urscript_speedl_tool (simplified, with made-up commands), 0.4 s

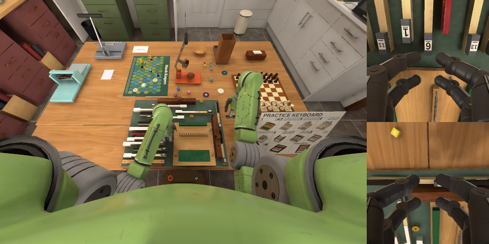R 279 632 379, 0 100 0, 0 0 -100, 21, tips 18 -18 146, 18 18 147, -18 18 147, -18 -18 147. L -90 699 263, 0 100 0, 1 0 100, 19, tips 18 17 147, 18 -17 147, -18 -18 147, -18 18 147. Base. Head 0 63. Camera 1565, 0 89 45, 100 0 0

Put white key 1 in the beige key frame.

right: speedl(in_tool([0.000, 0.000, 0.000, 0.00, 0.00, 0.00]), a=5)
right: rq_move(212)
right: set_thumb([0.000, 0.000, 0.000])
right: set_index([0.000, 0.000, 0.000])
right: set_middle([0.000, 0.000, 0.000])
right: set_ring([0.000, 0.000, 0.000])
left: speedl(in_tool([-0.001, 0.001, 0.065, 0.00, 0.00, 0.00]), a=5)
left: rq_move(217)
left: set_thumb([0.000, 0.000, 0.000])
left: set_index([0.000, 0.000, 0.000])
left: set_middle([0.000, 0.000, 0.000])
left: set_ring([0.000, 0.000, 0.000])
set_base([0.000, 0.000, 0.000])
set_head([0.00, 0.00])
